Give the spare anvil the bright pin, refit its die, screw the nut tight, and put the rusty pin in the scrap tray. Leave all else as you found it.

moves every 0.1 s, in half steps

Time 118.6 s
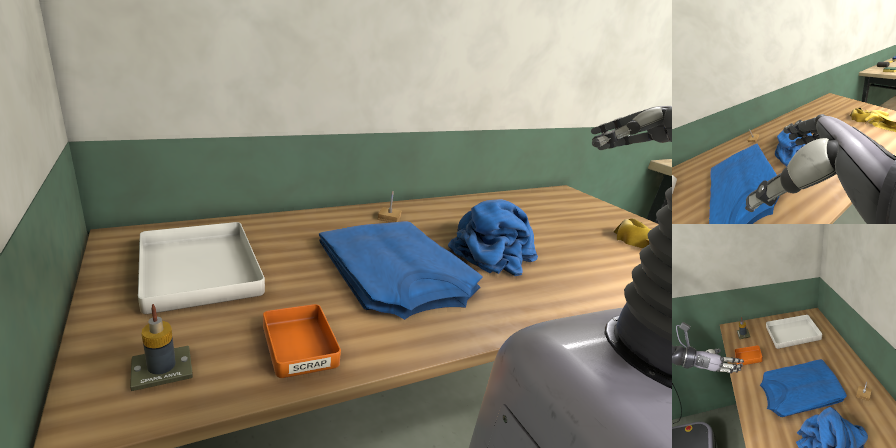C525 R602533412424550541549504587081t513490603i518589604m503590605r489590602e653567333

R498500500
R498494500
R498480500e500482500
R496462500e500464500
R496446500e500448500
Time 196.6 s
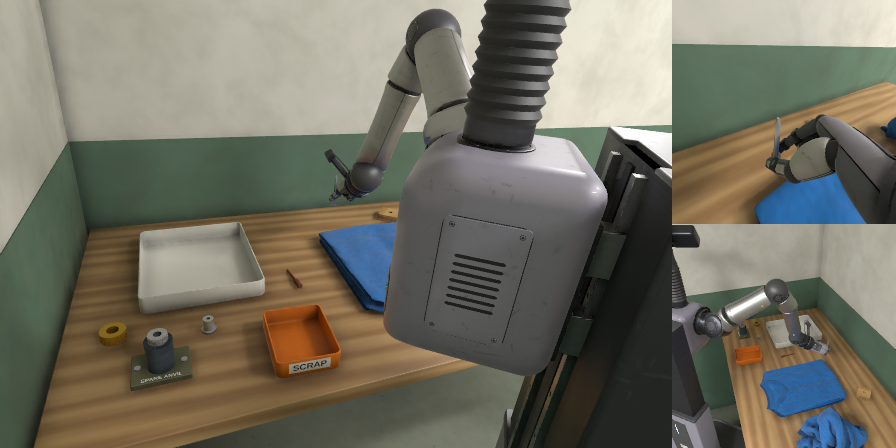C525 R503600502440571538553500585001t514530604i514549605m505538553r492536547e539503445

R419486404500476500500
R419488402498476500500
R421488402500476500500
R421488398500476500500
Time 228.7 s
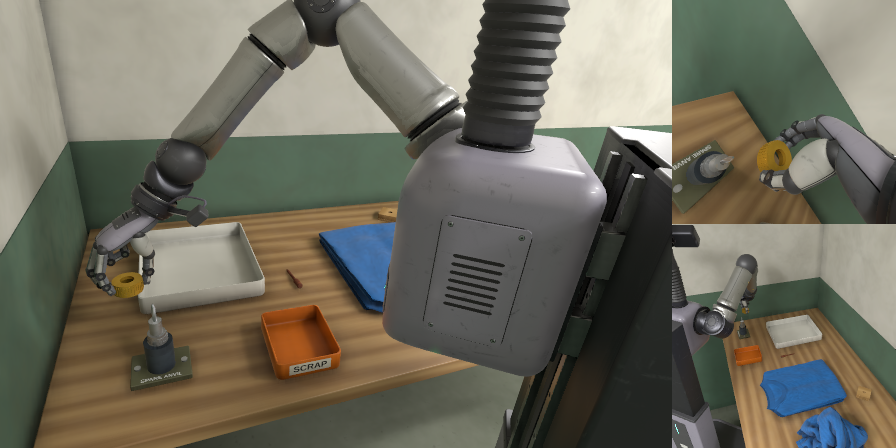C525 R429592385499600500419500442035t512514605i520561605m506562606r491536547e497496411

R562498472500448498500t501517497
R535508482500472498500t501515497i499493498m499491497
R515508491498488500500t501513498i499494499m499492498
R506504496m499493498
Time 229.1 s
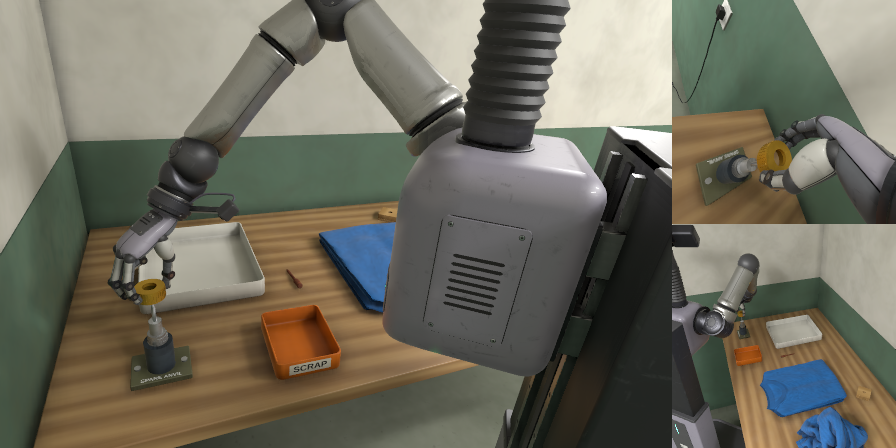C525 R437593382500600500435500424035t512514605i520561605m505562605r491536547e499495413

Rm500493498
Rt501513498
Rt501512498
R500500498
R500510496
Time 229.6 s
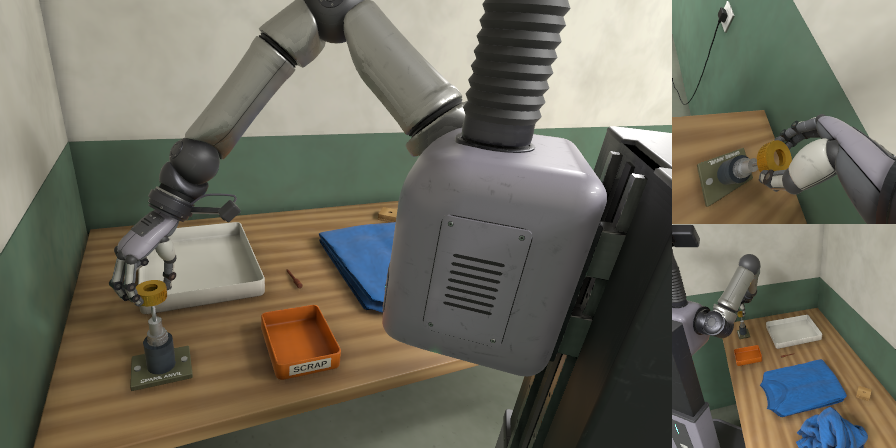C525 R437593382500600500436499424035t512514605i520561606m505562605r491536547e499495414

R500522496502500498500
R498534496502500496500
R498542496503500492500
R496542496505500486500
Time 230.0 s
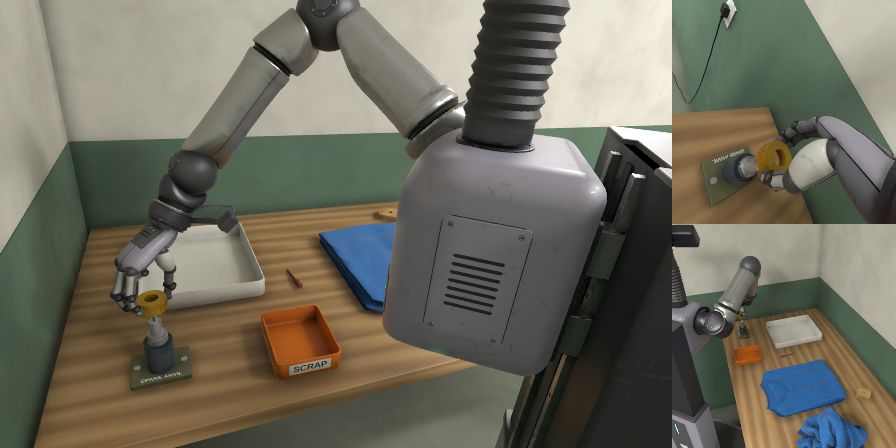C525 R437599382502600501436502424035t512514605i520561606m505562605r491536547e496499414

R496536498505500480500
R496528498506500478500
R496522496506500478500
R498516498505500482500
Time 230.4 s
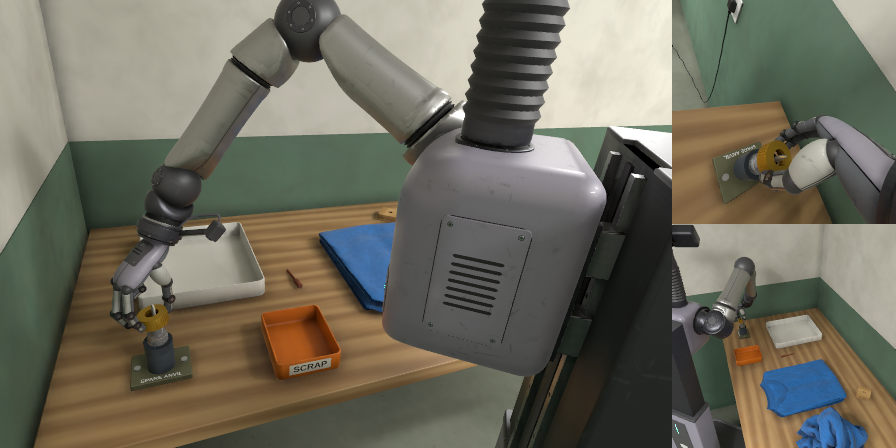C525 R437605381515599503436512424035t512514605i520561606m505562605r491536547e490502405

R498512498505500488500
R500506498
R502504498
R504502500
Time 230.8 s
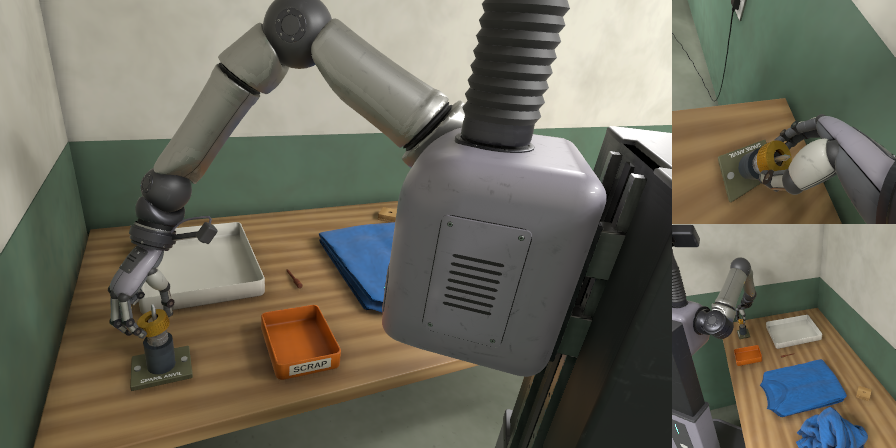C525 R436607381520598505437517424035t512514605i520561606m505562605r491536547e488503401

R506500500
R506500500
R506498500500500504500t502513498
R506500498497500510500
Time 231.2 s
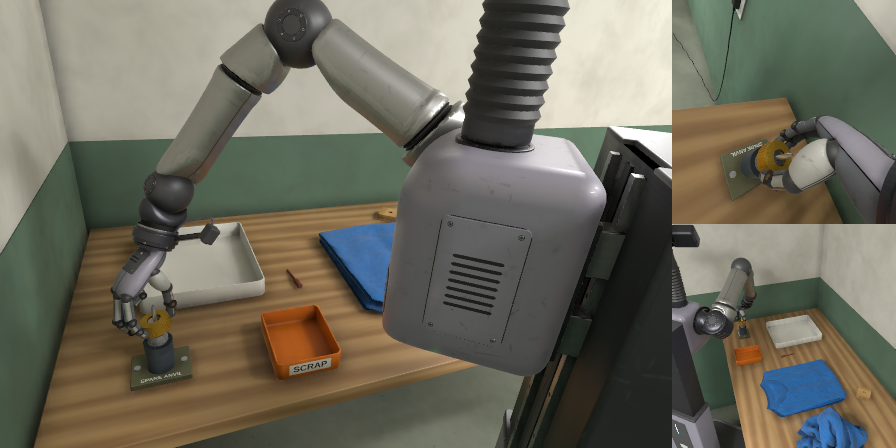C525 R437607382519598505437517424035t513514605i520561606m505562605r491536547e488503402

R506500498495500514500
R504502498495500518500
R502502500495500520500
R502504498495500520500
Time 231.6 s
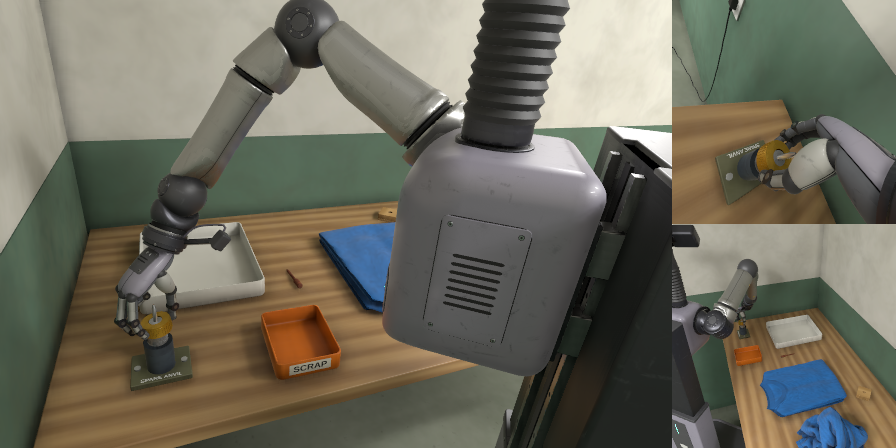C525 R437608382510600502436508424035t513514605i520561606m505562605r491536547e490504411

R500504498497500518500
R502502498t500514498
hold
hold
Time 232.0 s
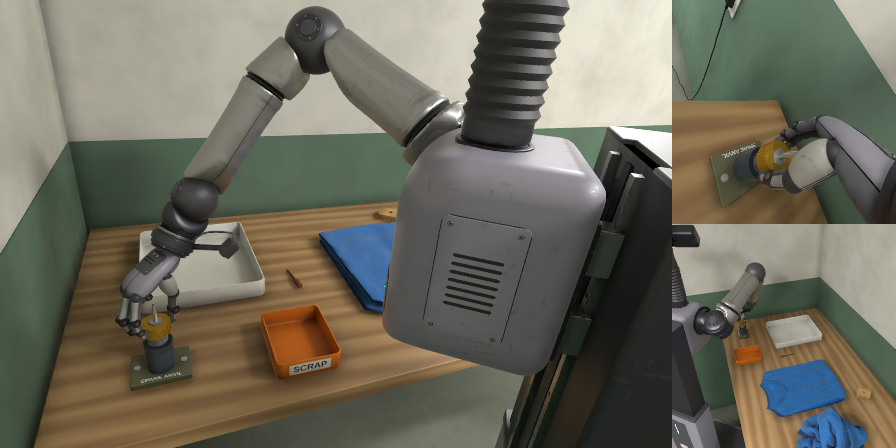C525 R437608382502600501436502424035t513514605i520561606m505562605r491536547e493507418

hold
hold
R500500498
R500504498500500502500
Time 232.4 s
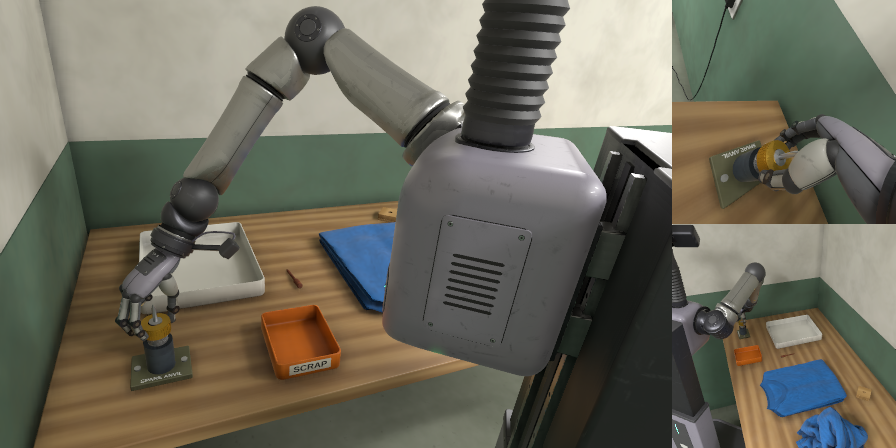C525 R437609382502600501436502424035t513514605i520561606m505562605r491536547e493507418

R500508498t500513498
R502510500498500504500
R502510500
R502508500498504502500
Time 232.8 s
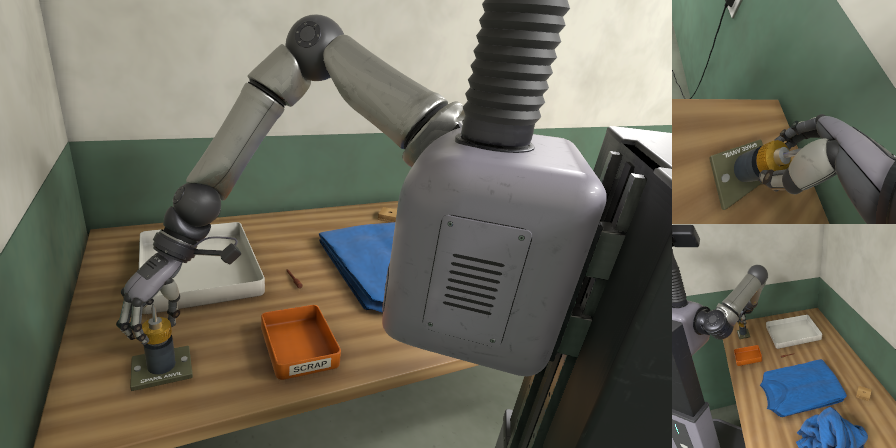C525 R437611382500600500435500424035t513514605i520561606m505562605r491536547e493509421

R500504498500522500500
R500500498500548500500
R500502498500584500500e522538556
R500502500500616500500
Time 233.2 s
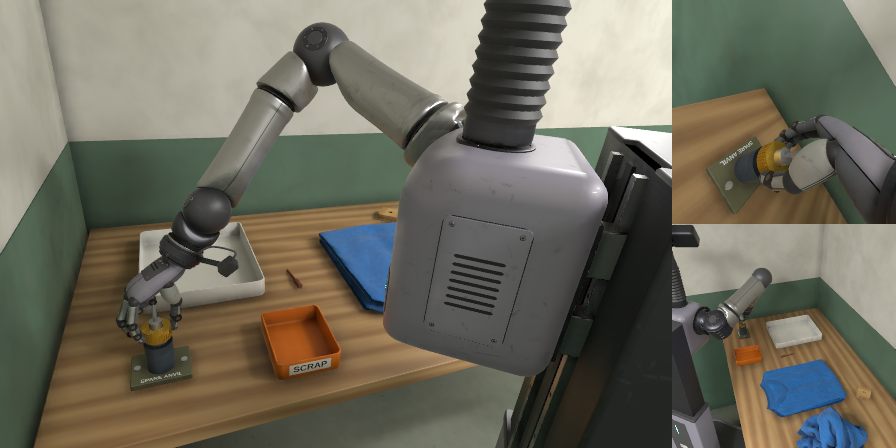C525 R437611382500600499413499451035t511513605i520560605m505561605r491536547e495512426

R500500502500634500500
R500500502502640500500t503515497
R500500502502642500500
R502500500502642502500t502514498
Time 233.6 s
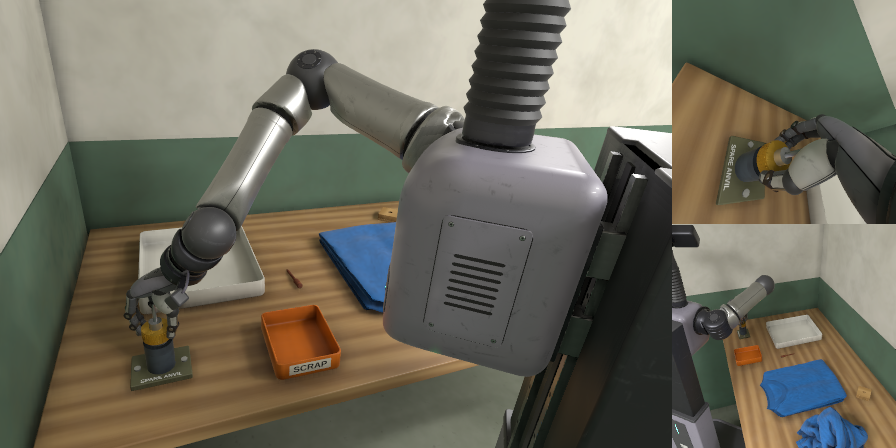C525 R437611382500600500406500534035t512514604i520561606m506562605r491536547e492521428

R502500500502642502500
R502500500502642500500
R504500500500642500500t502515498m500492498e456550435
R504500500502640500500
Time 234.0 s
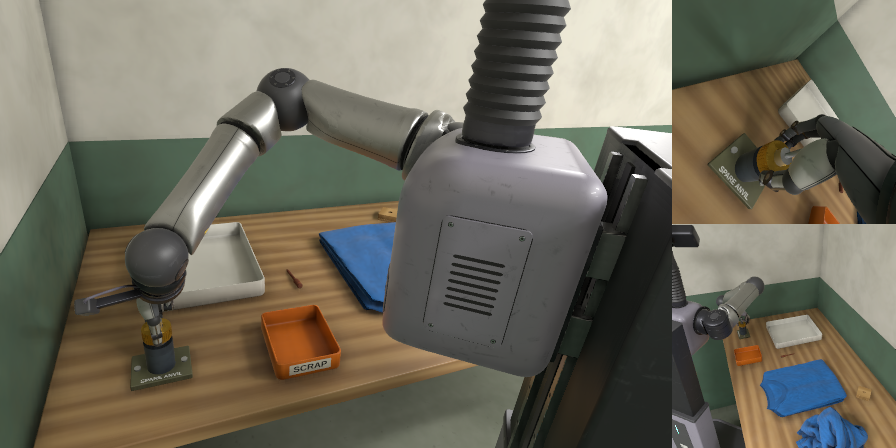C525 R437611383500600500467500594035t513514605i520561606m506562605r491536547e483528415

R504500498502640500500
R504500498502640500500
R504500498500640500500e481542453
R504500498500640500500t501513498m499493498
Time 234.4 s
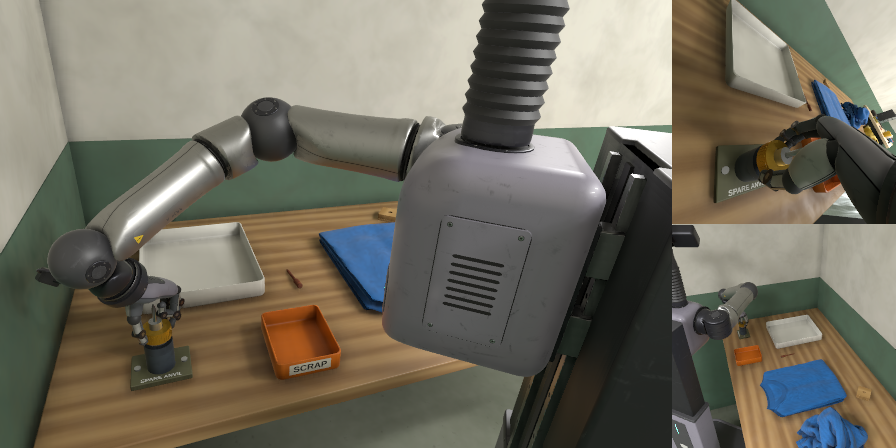C525 R437611383500600500552500586035t513514605i520561606m506562605r491536547e478537406

R504500496500640500500e490528471
R504500496500640500500t501512498
R502500496500640500500
R502500496500642500500t500512498
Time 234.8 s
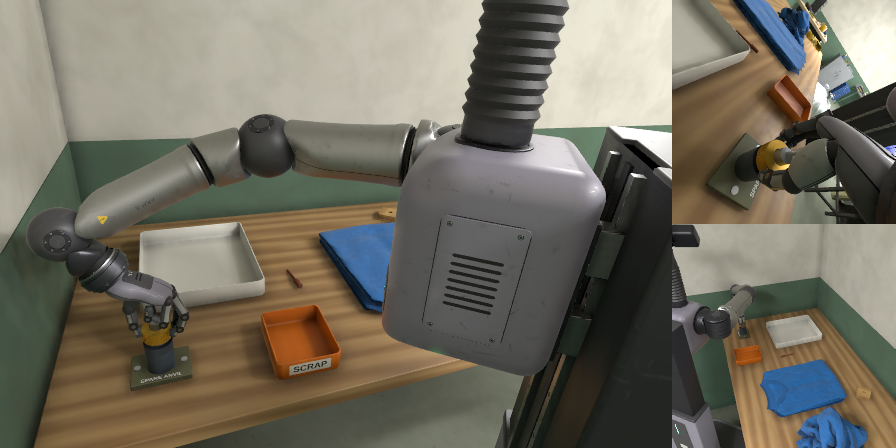C525 R438611382500600500599500515035t514514605i520561606m505561605r491536547e477542403

R502500496500642500500t500513498
R500500496500642500500t500515497m500493498
R500500496502640500500i499493498
R500500496500640500500m500492498
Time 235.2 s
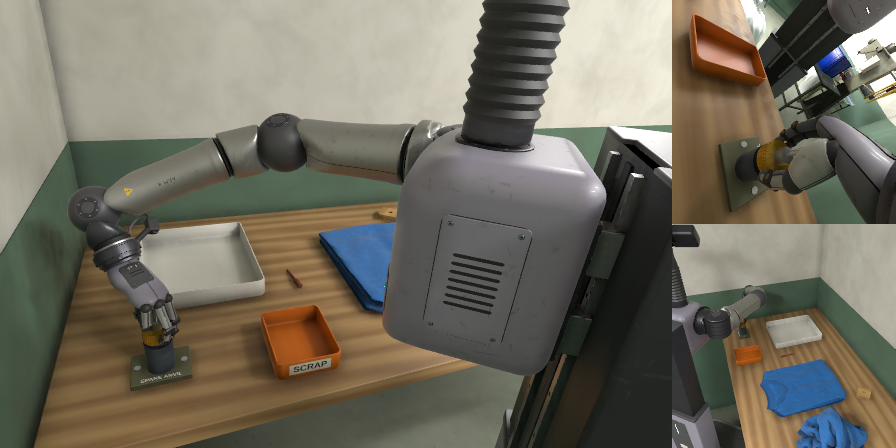C525 R438611382500600500575500434035t513514604i520560605m505561605r491536547e482544416

R500500496500642500500
R498498498500642502500t500518497i499493499
R498500498500642500500t501519496i499492498m500491497
R498498498500640500500
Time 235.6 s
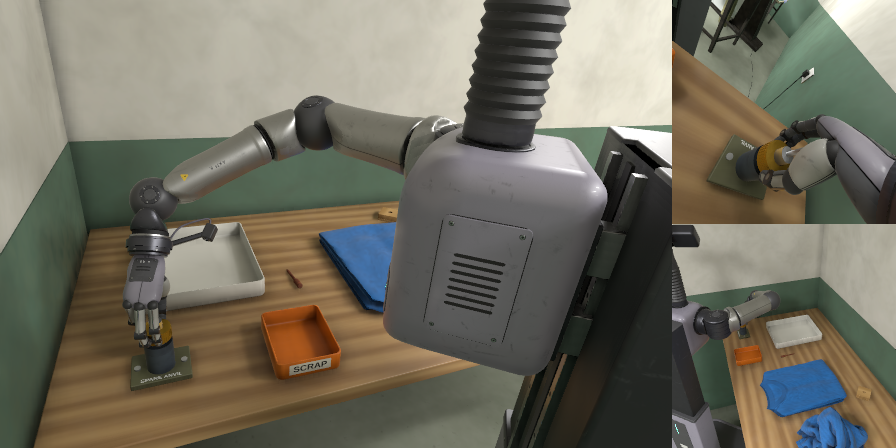C525 R437611382500600501497501400035t513514604i521561605m506561605r491536547e494540434

R498500496498634502500e538410527
R498500494498626502500t501518497i498492499
R501500490498618500500
R500498494498612500500e448334328
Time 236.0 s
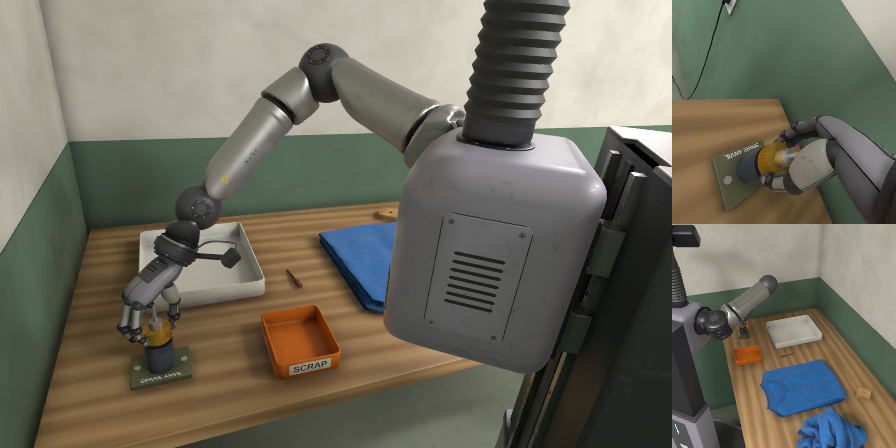C525 R437611381501600499428500431034t509513604i520558605m506561605r491536547e496519432

R500498502500604500500t505519497i499495499m499492498
R498498506504574502500t509518497i500496499m500493498
R500498506504538502500t506513499i500497500m500494499
Rt499504500i500498500m500498500
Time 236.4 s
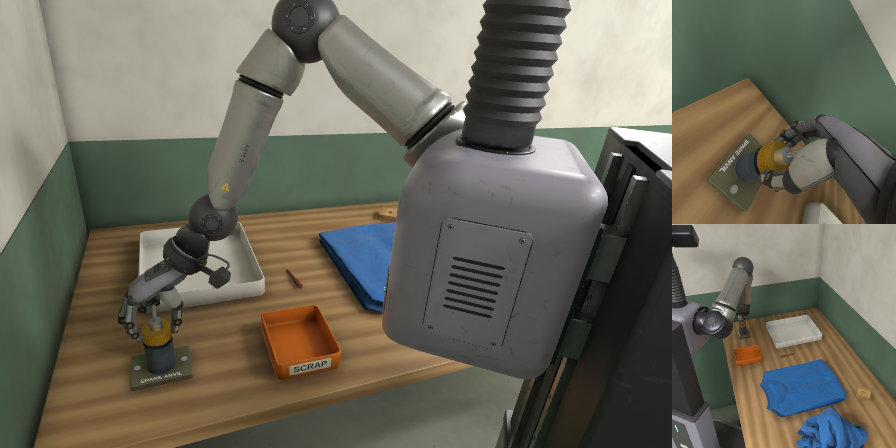C525 R437611382500600500406500465035t512514605i520561606m506562605r491536547e490502405

Rt495498500i499499500m500500499
R500500498t495497499i499500499m500501499
Rt496496499i499501499m500502499
Rt498495500i499502500m500503500
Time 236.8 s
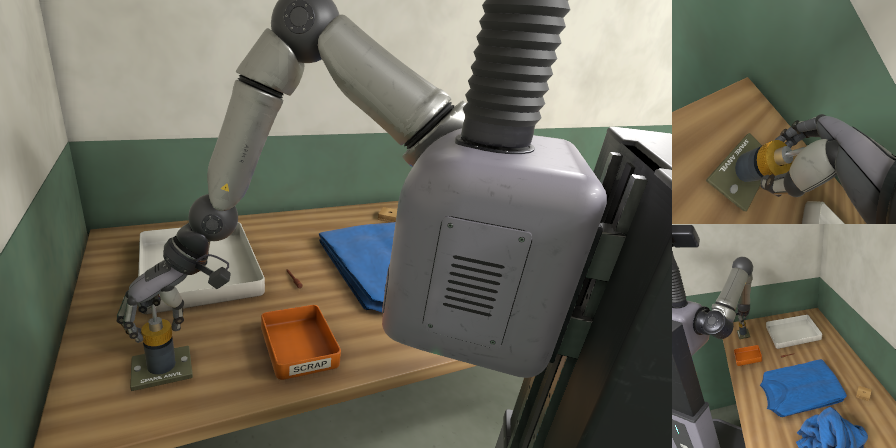C525 R437611382500600500406500466041t508510604i520563605m506564605r491536547e490502404

Rt502493500i500512500m500509500r500499504
Rt504496500i500513499
Ri500508499r500499504
Rt503500500i500501500r500499504
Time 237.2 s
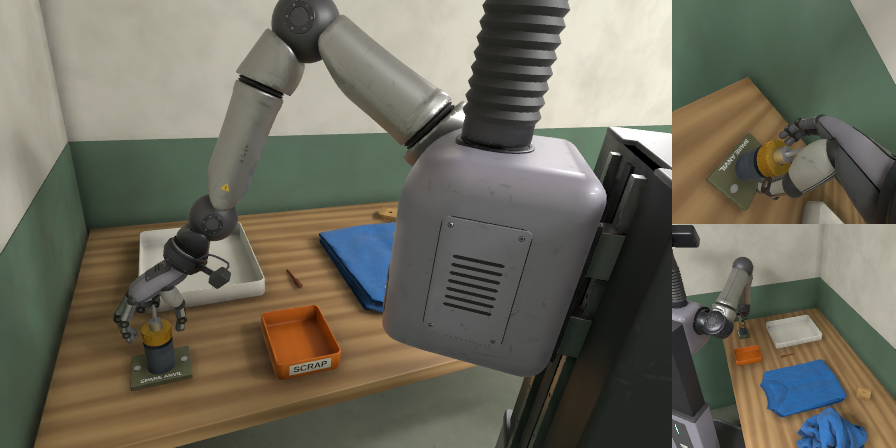C525 R437611382500600500406500465056t511505604i519574605m506572605r491535551e490502405

Rr500499504
hold
Rt501501500
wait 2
R502500494500460500500
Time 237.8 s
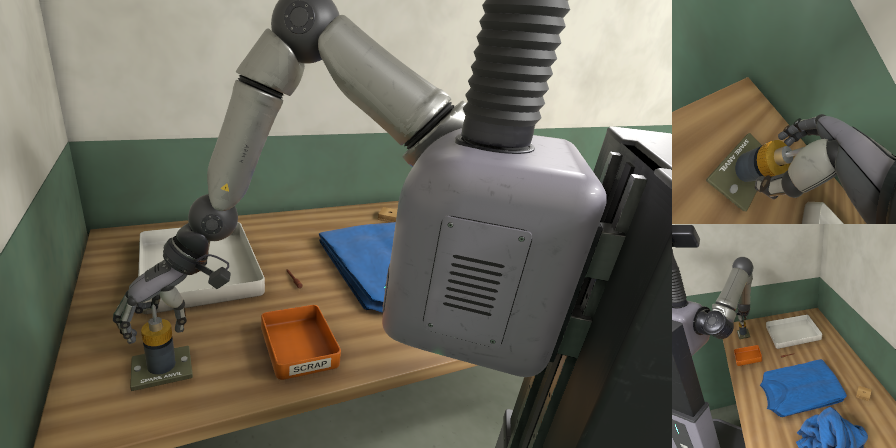C525 R437611382500600500406500465054t513506604i520573605m506573605r491534555e490502404

R503500492498420500500
R500500498500390500500e554644706
R497498514502378502500e554676668
R497496518502372502500e529670594
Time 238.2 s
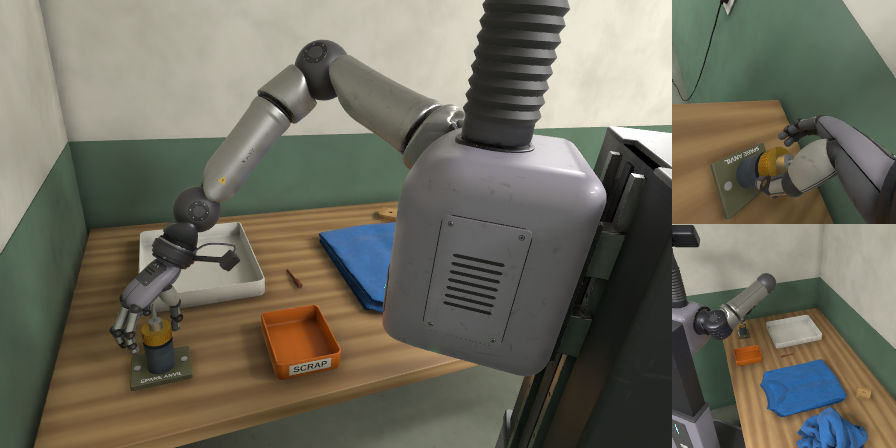C525 R437612380501600500441501420054t513506604i520573605m506573605r491534555e496522433

R499496512500366502500e492630522
R502498502498364500500
R502498496498362500500
R502498496498362498500
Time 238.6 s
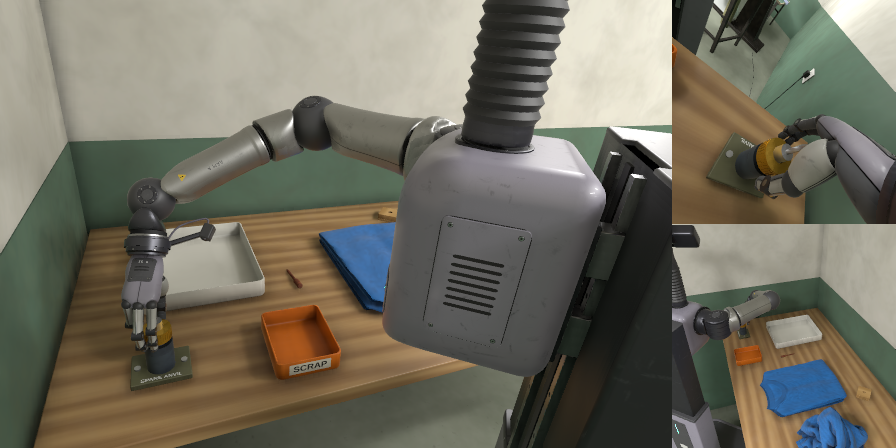C525 R437612382500600501520501402054t513506604i520573605m506573605r491534555e492541432

R504498498498362498500
R504498496500362498500
R504496496500360500500
R502496498502360500500
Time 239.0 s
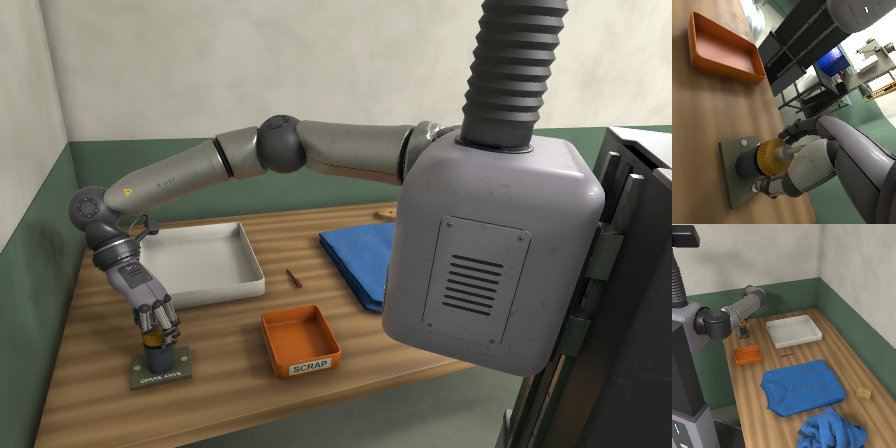C525 R437612382500600499587499451054t513506604i520573605m506573605r491534555e481545414

R502496498502362500500e472484416
R502496500504362500500
R500496500502362502500
R500498500502362500500
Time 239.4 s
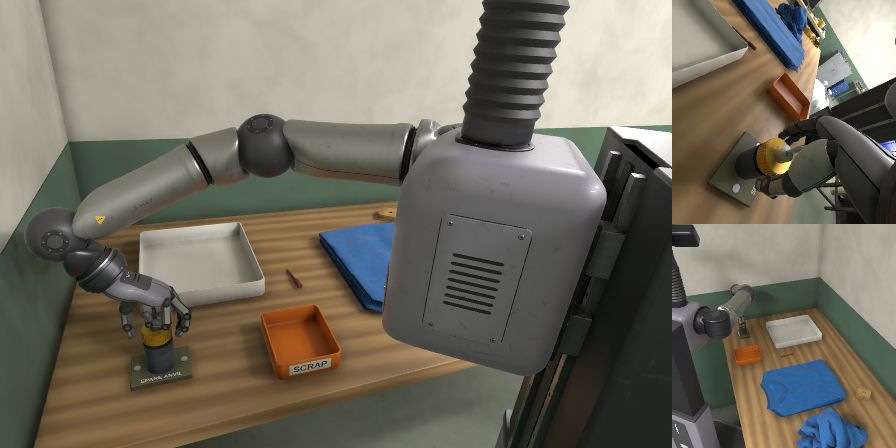C525 R437611382500600500594500534054t513506604i520573605m506573605r491534555e477541402

R500498500500362500500
R502498500500362500500
R502498498500364500500
R504498498500364500500
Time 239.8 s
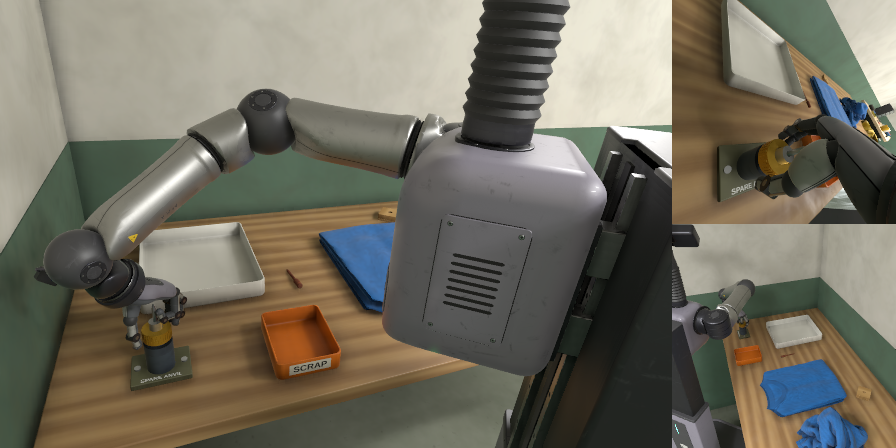C525 R437611382500600500536500593054t513506604i520573605m506573605r491534555e478532403

R502498498500364500500
R502498498500364500500
R502498498500364500500
R504498498500364500500
